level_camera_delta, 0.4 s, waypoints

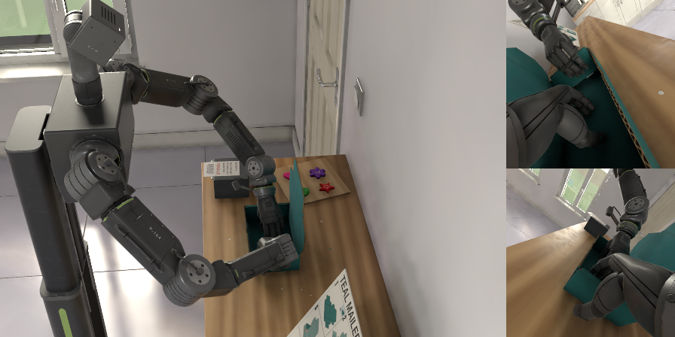R 0 1354 1357, -15 98 13, -9 -14 99, 55, tips 13 6 104, 18 73 105, 3 74 105, -10 73 102, -23 75 92. L 10 1382 1501, -1 100 0, -27 0 96, 42, tips 13 -12 105, 18 -67 105, 3 -66 105, -11 -66 102, -23 -68 92. Base. Camera 1397, -1 60 80, 100 2 0

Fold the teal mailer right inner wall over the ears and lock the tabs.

R499503498498500506494t500505500i500499500m500499500r500500500l500496500 L499513501500500501485t501493500i500505500m499496502r500500501l500499500
